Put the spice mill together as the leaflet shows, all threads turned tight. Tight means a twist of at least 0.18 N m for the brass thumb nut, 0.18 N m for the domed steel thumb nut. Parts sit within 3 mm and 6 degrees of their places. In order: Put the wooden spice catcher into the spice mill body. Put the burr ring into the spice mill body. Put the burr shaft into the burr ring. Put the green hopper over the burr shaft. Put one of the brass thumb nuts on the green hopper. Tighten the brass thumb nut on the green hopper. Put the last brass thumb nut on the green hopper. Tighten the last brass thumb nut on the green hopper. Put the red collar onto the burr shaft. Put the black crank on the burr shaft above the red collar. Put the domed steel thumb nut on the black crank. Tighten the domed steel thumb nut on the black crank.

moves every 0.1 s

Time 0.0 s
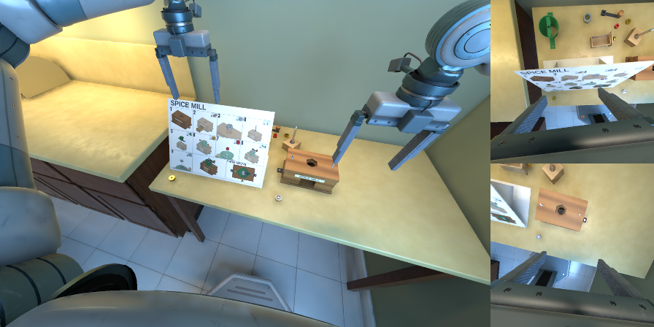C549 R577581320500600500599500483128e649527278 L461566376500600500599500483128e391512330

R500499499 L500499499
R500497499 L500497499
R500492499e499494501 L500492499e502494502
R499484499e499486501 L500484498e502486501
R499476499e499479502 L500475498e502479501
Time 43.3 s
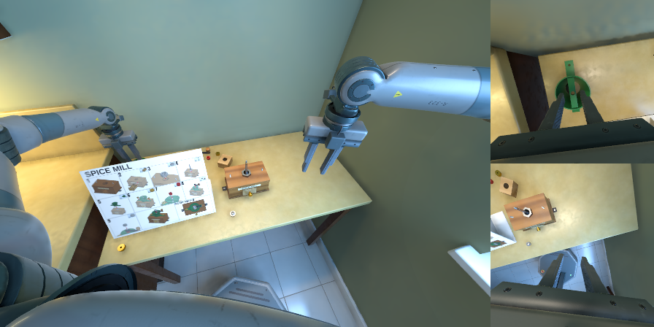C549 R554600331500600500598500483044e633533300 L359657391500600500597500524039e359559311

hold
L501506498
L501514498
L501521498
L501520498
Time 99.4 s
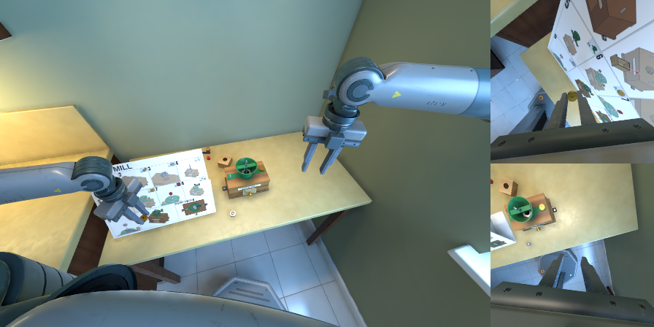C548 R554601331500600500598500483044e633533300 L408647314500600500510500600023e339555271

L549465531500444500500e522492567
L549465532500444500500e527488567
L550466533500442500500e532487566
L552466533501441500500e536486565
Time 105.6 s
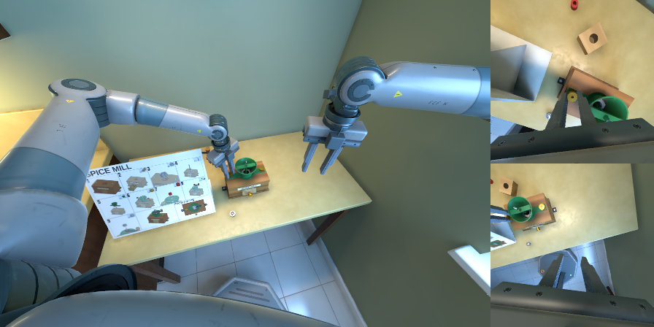C549 R553600330500600500598500483044e633533300 L482651365509600502574492567024e400552343

L500499499507570501500
L500499499507570501500
L500499499507570501500
L500499499507570501500e503497501
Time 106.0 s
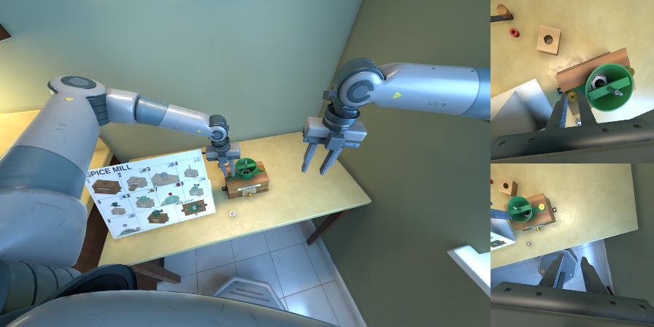C549 R553601330500600500598500483044e633533300 L483652365509600502599491491024e401550343

L500499499507570501500
L500499499507569501500
L500499499507569502500
L500499499507566502500e506496502
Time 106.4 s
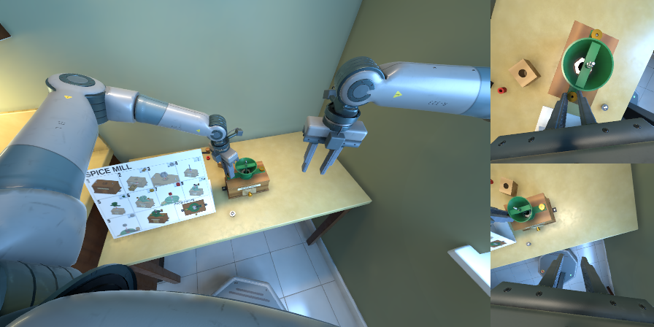C549 R553600330500600501598500483044e633533300 L483651365510599502561496421023e401549343

L500499499505547502500
L500499499503525501500
hold
hold
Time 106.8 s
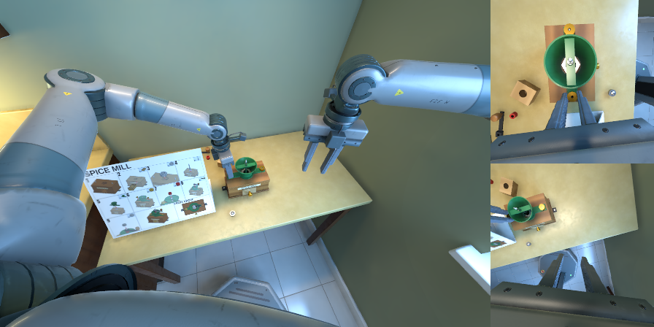C549 R553600330500600501598500483044e633532300 L483650365509600502534499406023e402547343

hold
L500499499498477500510
L500499499496454499508
L500499499494435499500
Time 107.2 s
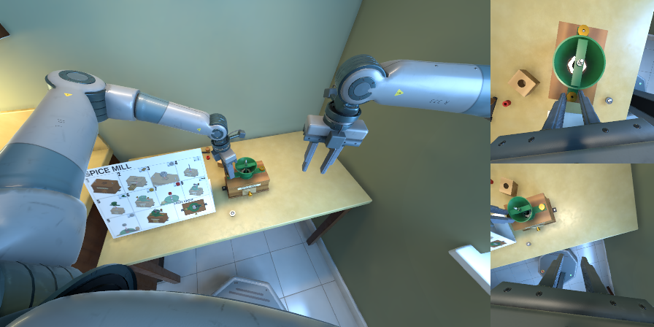C549 R553600330500600501598500483044e633533300 L483650365509600502561496421031e402547343

L499499499494430498500e500504500
L499499499494429498500
L499499499494429498500
L500499499493428498500
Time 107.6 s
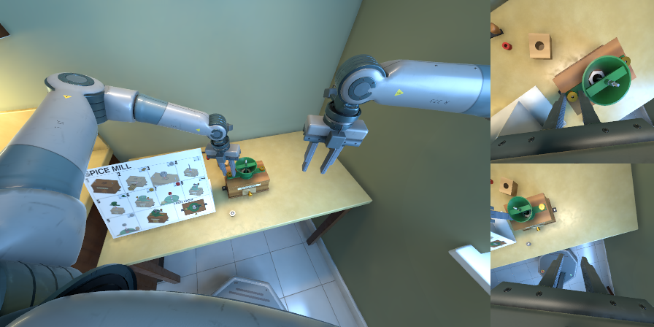C549 R553600330500600500598500483044e633533300 L482650365509600503599491492031e401549343

L500499498493428498500e502506501
L500499498493428498500
L500499499493428498500
L500500499493428498500e500505501
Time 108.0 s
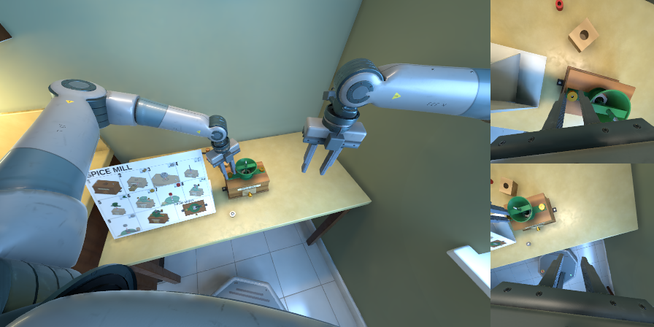C549 R553601330500600500598500483044e633533300 L483652365510600502571492570031e400552343

L500500499493429499500
L500499499494429499500
L500499499494429499500
L500499499494428498500e498508499
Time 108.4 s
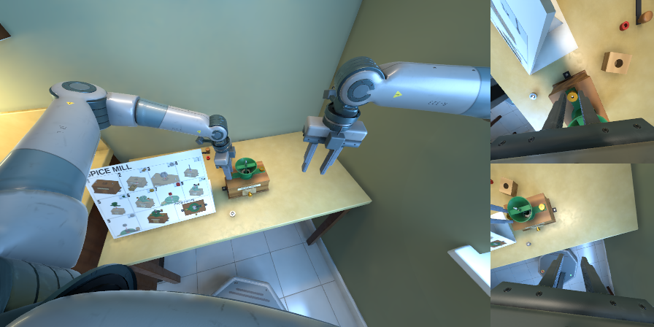C549 R553601330500600501598500483044e633533300 L483651365509600502496498600031e400553343

L500499499493428498500
L499499499493428498500e500504500
L499500499493428498500
L500499499494428499500
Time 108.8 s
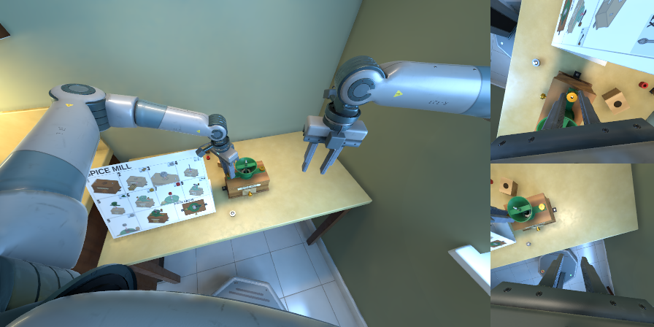C549 R553600330500600500598500483044e633533300 L482651365510600502422506563031e399554342

L500498499494428499500
L500499498494429499500
L500499499494429498500e499508499
L500500499493429498500
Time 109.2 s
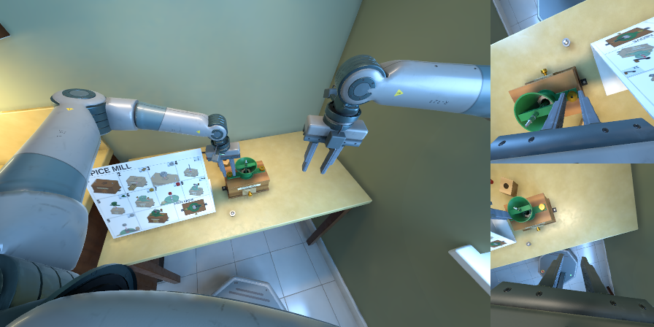C549 R553600331500600501598500483044e633533300 L482651365509600502402509484031e398557342

L500499499493428498500e501504500
L500499499493428498500
L500499499494432499500
L500500499496452499500
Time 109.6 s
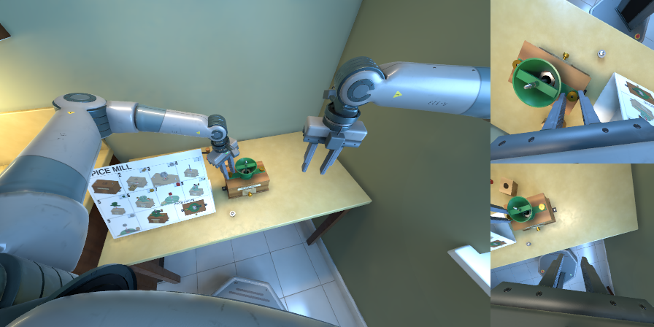C549 R553601330500600500598500483044e633533300 L483651365510600502445507417031e398559341

L500500499498474500500
L500499499
hold
hold
hold
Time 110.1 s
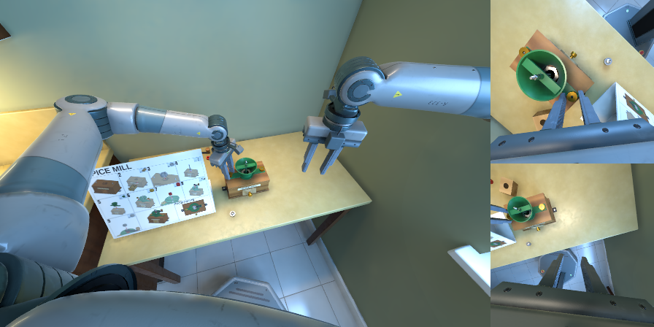C549 R553600330500600500598500483044e633533300 L483651365509600503458506410031e398560341

L500499499502524500469
L500499499504547501500e504496502
L500499499506565501500
L500499499507570501500e503492502
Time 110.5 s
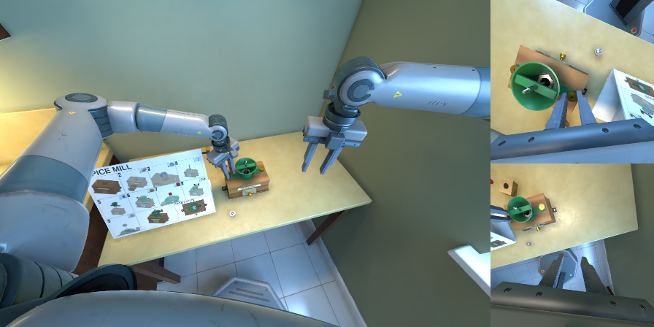C549 R553601330500600501598500483044e633533300 L483651365509600502425508435024e398559342

L500499499507572501500
L500499499508572501500
L500499499507572501500e501493501
L500499499507572501500
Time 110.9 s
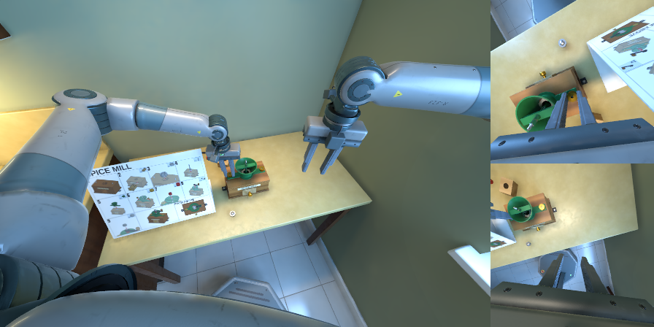C549 R553600330500600501598500483044e633533300 L483651365509600502401509514024e399557342

L500499499507572501500
L500499499507571501500e502495501
L500499499507571501500
L500499499507571502500
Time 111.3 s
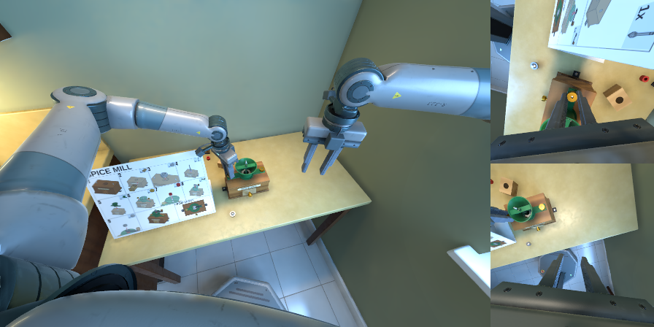C549 R553601330500600500598500483044e633533300 L483652365510599502444504583023e399555342

Re500501500 L500499499507572502500e505494502
L500498499507572502500
L500498499507572502500
L500498499508572501500e502494502
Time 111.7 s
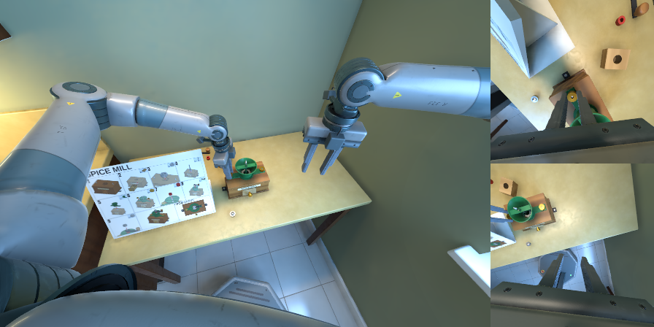C549 R553601330500600501598500483044e633533300 L483652365509600501525497597023e400553342

L500498499508572501500
L500498499508572501500
L500499499508572501500e503496501
L500499499507572501500
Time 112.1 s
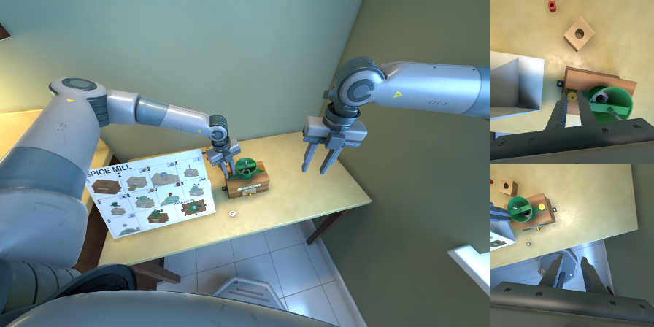C549 R553601330500600501598500483044e633533300 L483652365509600502589491545024e401551343

L500499499507571501500
L500499499507571501500e503496501
L500499499507572501500
L500499499507572501500
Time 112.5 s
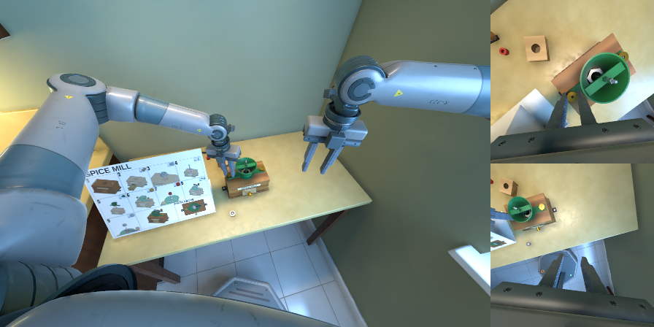C549 R553600330500600501598500483044e633532300 L483651365509600502593492463024e401549343

L500498499507572501500e503495501
L500498499507568501500
L500498499505548501500
L500498499503526501500
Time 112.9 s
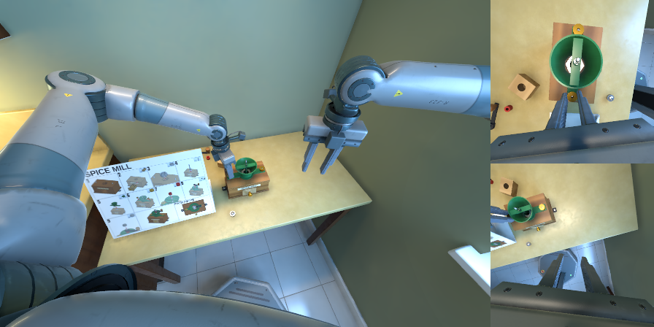C549 R553600330500600500598500483044e633532300 L483651365510599502540498409023e402548343

hold
hold
hold
hold
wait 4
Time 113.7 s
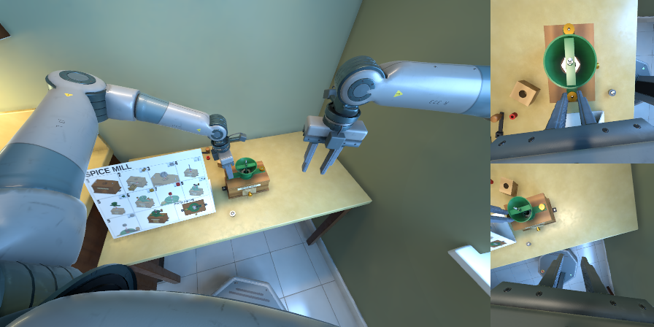C549 R553600330500600500598500483044e633532300 L483651365510600502533498406023e402548343

L500498499499476500510
L500498499496453499508
L500498498494435499500e499503500
L500499499493430498500
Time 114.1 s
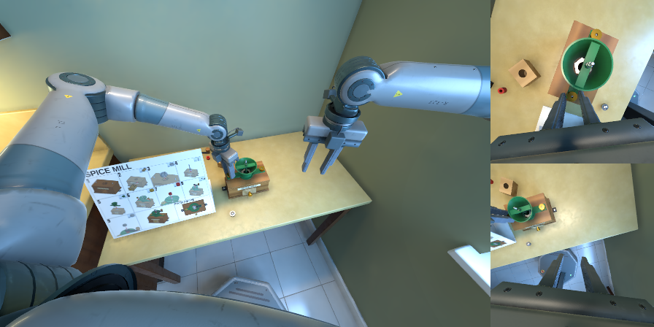C549 R553601330500600501598500483044e633533300 L483651365509600502576494435031e401549343

L500499499494429499500
L500500499493428499500e499505500
L500500498493428499500
L500499499493428498500
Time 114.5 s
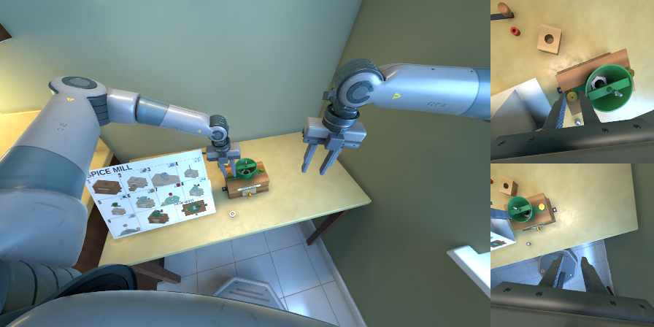C549 R553601330500600500598500483044e633533300 L483652365509600502599491514031e401551343

L500499499494428498500e499506500
L500499499494428498500
L500499499494428498500e501504501
L499499499493429498500
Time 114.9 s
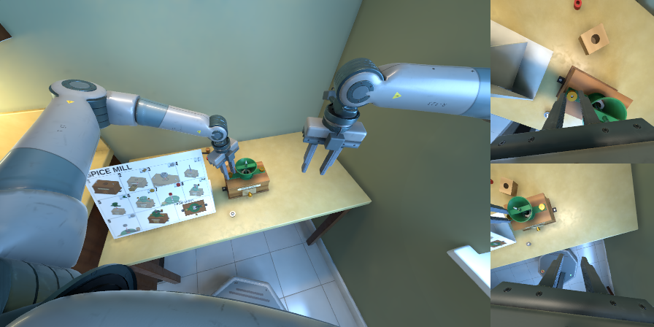C549 R553601330500600501598500483044e633533300 L483651365509600503555493583031e400552343

L499499499493429498500
L499499499493429498500e500505500
L500499499493428499500
L500499499493428499500
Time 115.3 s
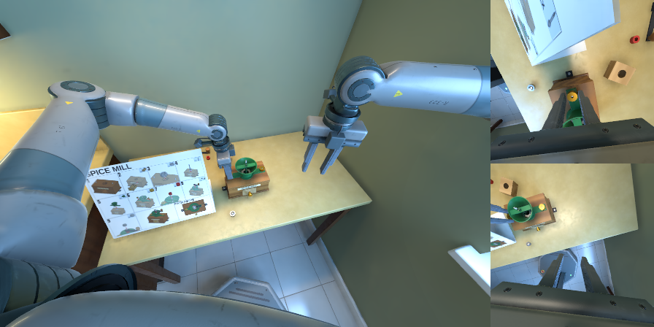C549 R553600330500600501598500483044e633532300 L483651365509600502474501597031e400553342

L501499499494428499500
L500499499494428499500
L500499498494428498500e501506500
L500499498493428498500
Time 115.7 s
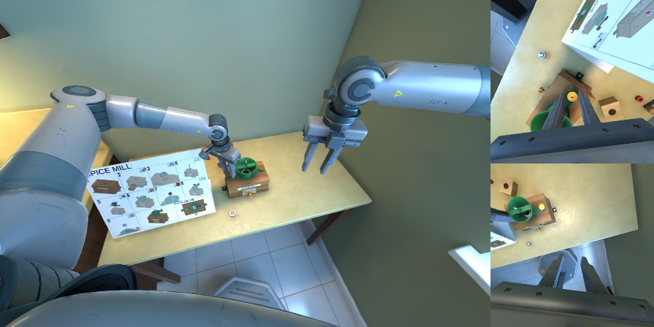C549 R553600330500600501598500483044e633533300 L483651365509600502411507545031e399555342

L500499499494429498500
L500499499493429498500
L500499499494429499500e501508500
L500500499493428499500
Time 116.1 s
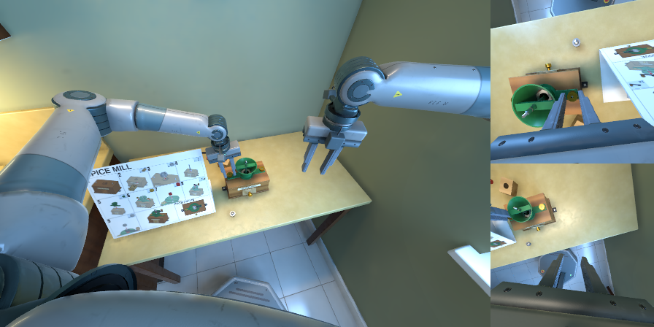C549 R553600330500600500598500483044e633533300 L483651365509600502408510463031e398558342

L500499499494428499500e501506500
L500499499494432498500
L499499499496452499500
L500499499497474499500
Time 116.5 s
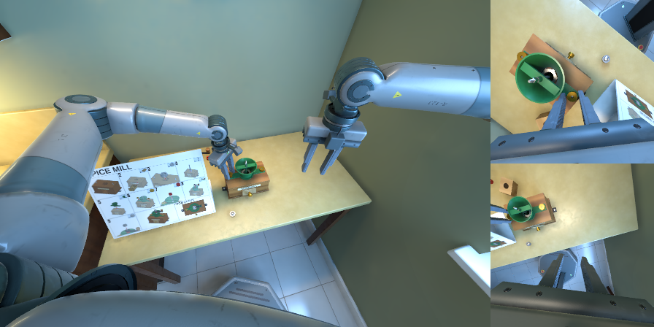C549 R553601330500600500598500483044e633533300 L483651365509600503454507411031e398560341

L500499499
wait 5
L500500499
hold
hold
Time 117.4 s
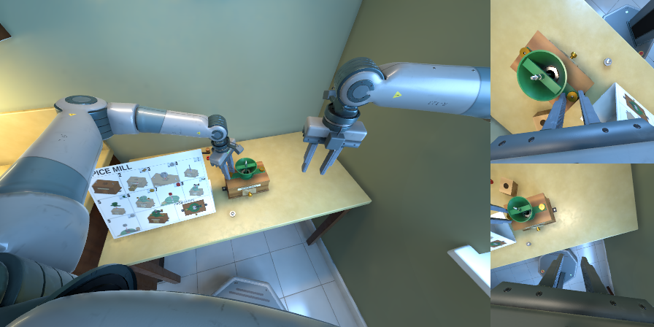C549 R553601330500600500598500483044e633533300 L483651365510600502458506410031e398561341

L500499499503524501469e503495502
L500499499505547501500
L500499499507565501500
L500499499507570501500e504494502
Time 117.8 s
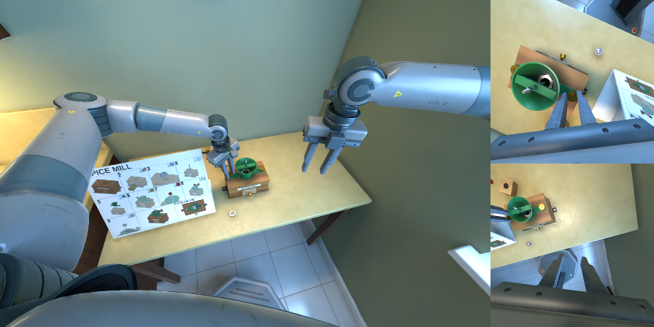C549 R553600330500600501598500483044e633533300 L483651365509600502425508435024e398559342

L500499499507571501500
L500499499507572501500
L500499499507572501500e504493502
L500499499507572501500
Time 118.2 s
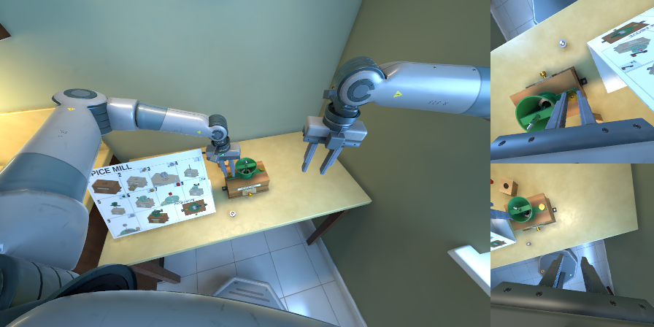C549 R553601331500600501598500483044e633533300 L483651365509600502401509513024e399557342

L500499499507572501500
L500499499507572501500e502496501
L500499499507572501500
L500499499507572501500e504493502
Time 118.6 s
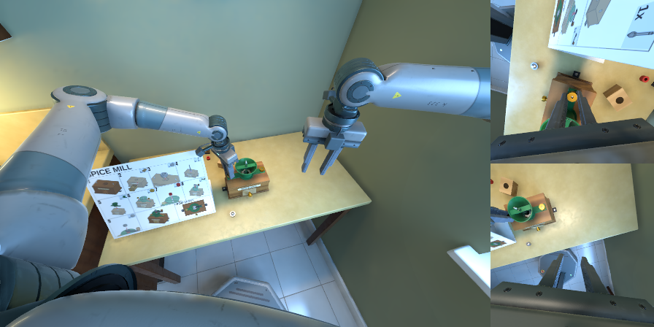C549 R553601330500600500598500483044e633533300 L483652365510600502444504583023e399555342

L500498499507571502500
L501498499508571502500
L501498499508572501500
L501498499508572501500e503496502
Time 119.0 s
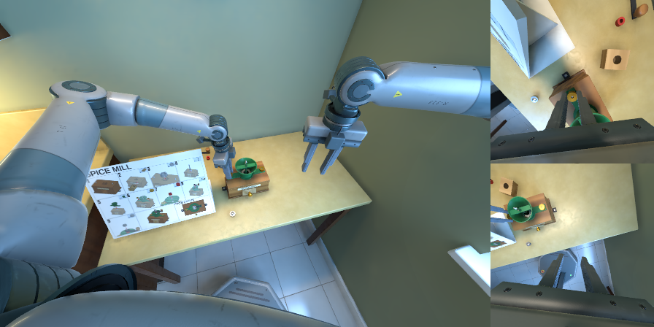C549 R553601330500600500598500483044e633533300 L482651365509600502525496597023e400553342

L501498498507572501500
L500499498507572501500e503494501
L500499498507572501500
L500499498507572501500
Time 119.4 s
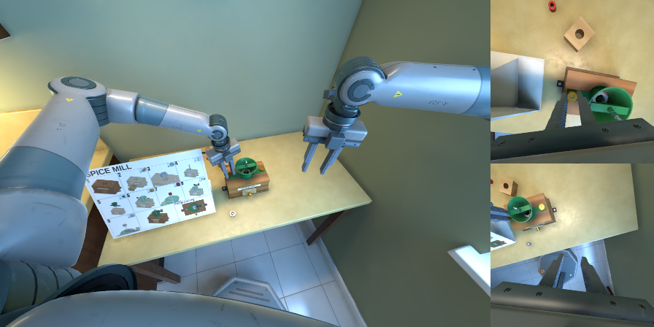C549 R553600330500600500598500483044e633532300 L483651365509600502589491545024e401550343

L500499498507572501500e502496501
L500499498507572501500
L500499498507571501500
L500499498507571501500e503495501
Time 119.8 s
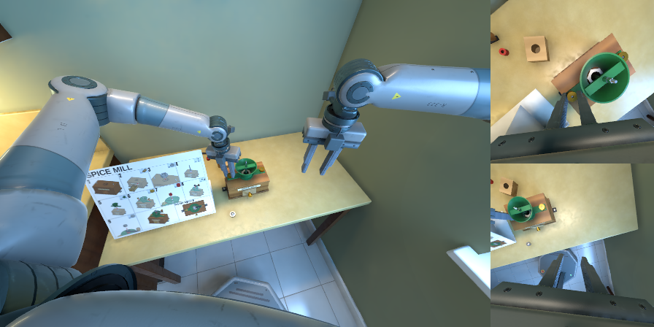C549 R553602330500600500598500483044e633533300 L483652365510600502593492463023e401550343

L500499498507572502500
L500499498507568502500
L500499499505549502500
hold
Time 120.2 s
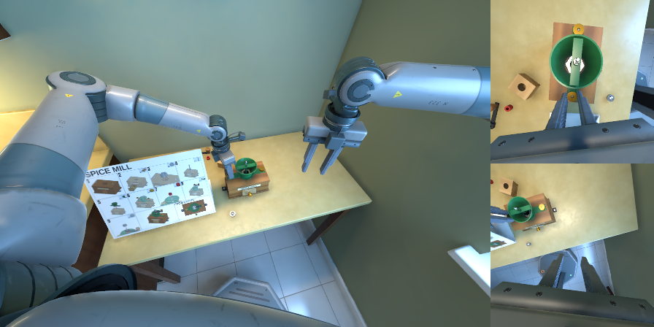C549 R553601330500600501598500483044e633533300 L483652365510600502541498409023e402548343

L500498499
hold
hold
L500498499498477499510
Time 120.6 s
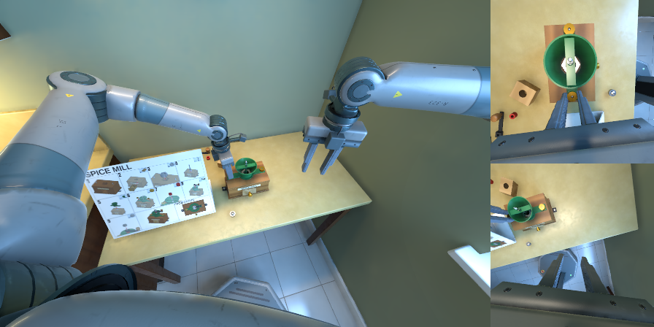C549 R553601330500600501598500483044e633533300 L483652365509600502534499406023e402548343

L500498499496454499508e500502500
L500498499494435499500
L500499499494430499500
L500499499493428499500e499505500
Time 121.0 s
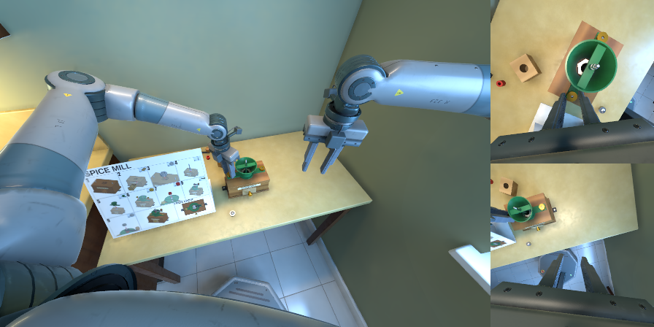C549 R553600330500600501598500483044e633532300 L483650365509600502582494443031e402548343

L500500499493428498500
L500500499493428498500
L500500498494428498500e500504500
L499499498494428499500
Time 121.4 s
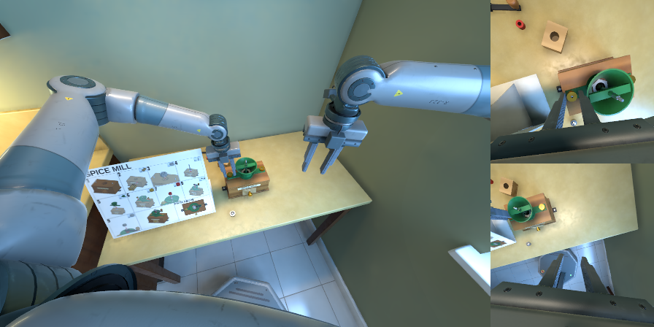C549 R553600330500600501598500483044e633532300 L483651365509600502597490524031e401550343

L500498499493429499500
L500499499493429498500
L500499499493428498500e500506500
L499499499494428498500
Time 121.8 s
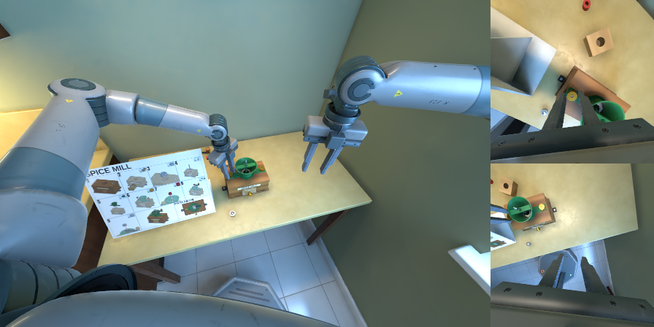C549 R553600330500600500598500483044e633532300 L483651365509600502546494589031e400552343

L499499499494428498500
L500500499494429498500
L500499499493428498500e500505500
L500499499493428498500
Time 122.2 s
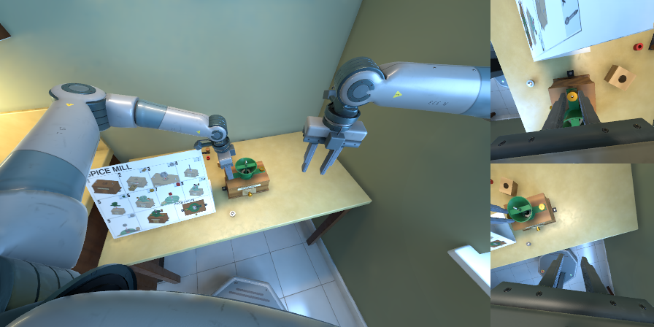C549 R553601330500600500598500483044e633533300 L483651365510600502464501593031e399554342

L500499499493428499500
L500499498493429499500
L500499498493429499500e501508500
L500499499494428498500
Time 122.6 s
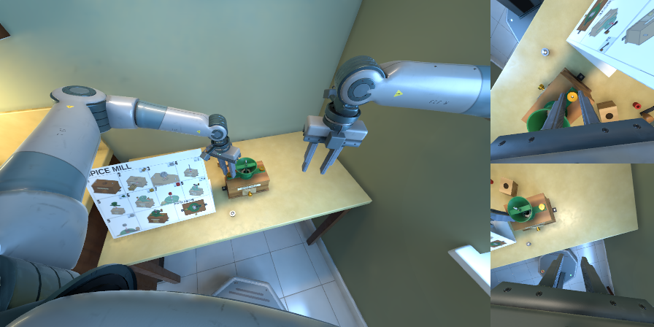C549 R553600331500600501598500483044e633532300 L483651365509600502407508535031e399556342

L500499500494428498500e501505500
L500500499494428498500
L500499499493429499500
L500499499493429499500
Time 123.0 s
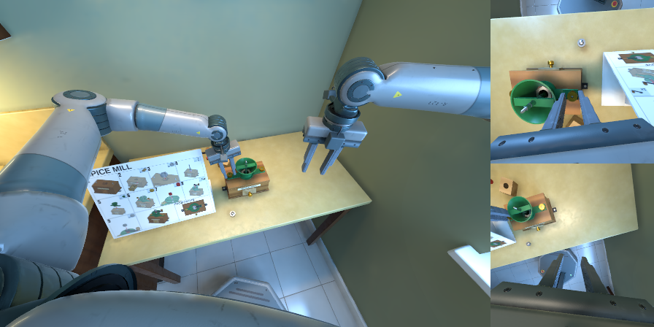C549 R553601330500600500598500483044e633533300 L483651365510600502412510453031e398558342

L500499499494432499500e501507500
L500500499496451499500
L500499499
hold
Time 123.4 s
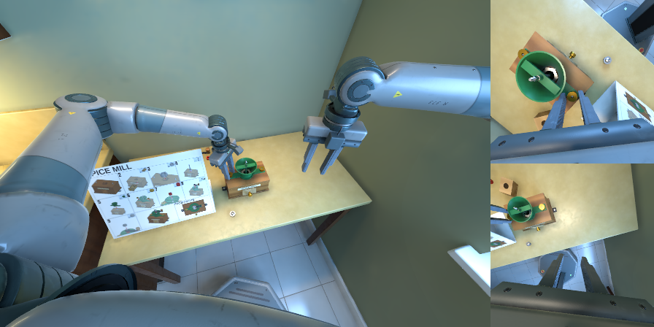C549 R553601330500600501598500483044e633533300 L483651365509600503456506410031e398560341

hold
L500499499500500500500
hold
L500499499501512500469
L500499498503535501500
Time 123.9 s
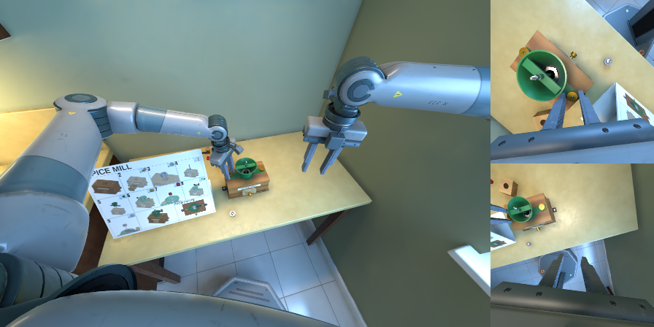C549 R553601330500600501598500483044e633533300 L483651365509600502455506411027e398560341

L500499498505556501500e504495502
L500499499507568501500
L500499499507571501500
L500499499507572501500e504494502
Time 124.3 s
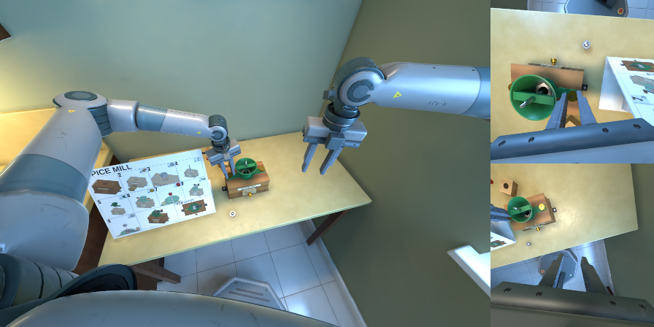C549 R553601330500600500598500483044e633533300 L483652365509600502408509461024e398558342

L500499499507572501500
L500499499507572501500
L500499499507571501500e504494502
L500499499507571501500
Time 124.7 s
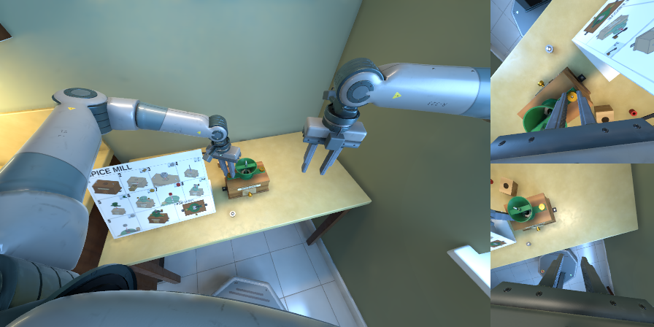C549 R553601330500600500598500483044e633533300 L483652365509600502410508544023e399556342

L500499499507572501500
L500499499507572501500e504493502
L500498499507572502500
L500498499508572502500
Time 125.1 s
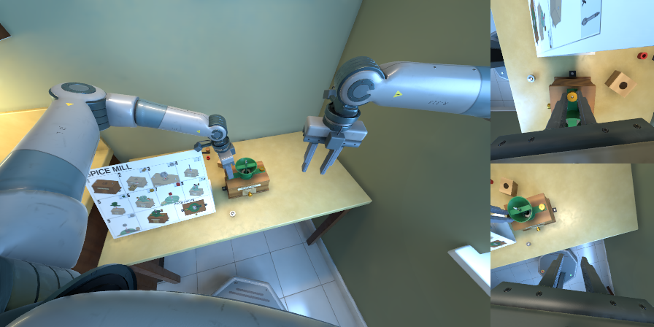C549 R553600330500600500598500483044e633533300 L483651365510600501473501596023e400553342

L500498499508572502500
L501498499508572501500e503496502
L500499498507572501500
L500499498507572501500
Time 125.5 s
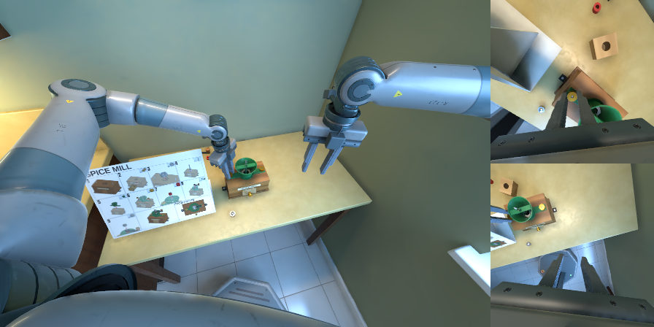C549 R553600330500600501598500483044e633533300 L483651365509600502554493584023e400552343

L500499498507571501500e503495501
L500499498507571501500
L500499498507572501500
L500499498507572501500
